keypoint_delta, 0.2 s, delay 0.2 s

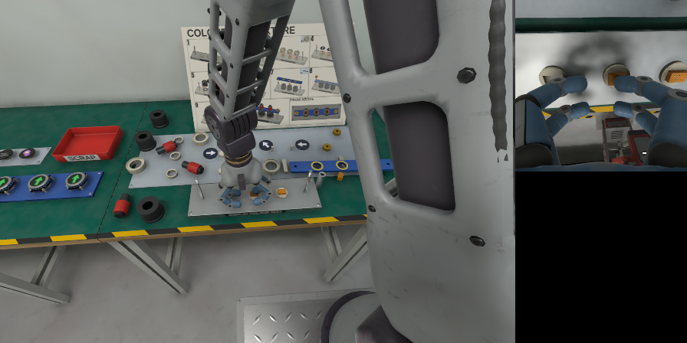R -27 522 329, 9 99 -8, 99 -8 9, 29, tips 18 -22 131, 18 22 129, -18 23 131, -18 -23 131. Base. Head -4 51. Camera 546, 0 78 63, 100 0 0

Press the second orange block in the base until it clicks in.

R500470501494500497503500498t500500500i500501504m500500500r500500500 B500500500
